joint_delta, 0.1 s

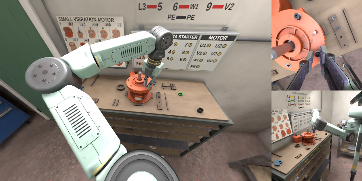R joints -61 115 70 112 68 100 -31, 650 6 160, 10 11 -99, -43 -89 -14, 16. Torso joints 619. Base. Head 9 43. Camera 238 13 494, 72 11 -68, 15 -99 0

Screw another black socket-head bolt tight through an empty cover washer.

R499504500503500498210500
